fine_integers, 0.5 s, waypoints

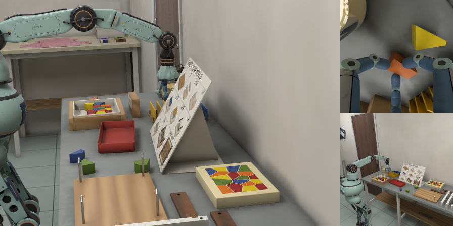R 684 -71 25, -1 0 -100, 5 -100 0, 27, tips 0 -21 132, 20 9 133, -19 10 133. Base. Camera 185 -2310 586, 21 94 -26, 97 -23 -3
68379,-7124,2550,-31386,-781,95,2686,0,-2116,13193,1968,942,13263,-1887,989,13293,0,0,0

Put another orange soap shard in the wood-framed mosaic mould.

68385,-7123,3604,-31386,-783,94,1145,0,-1975,13110,1389,743,12988,-1308,803,12985,0,-8,0
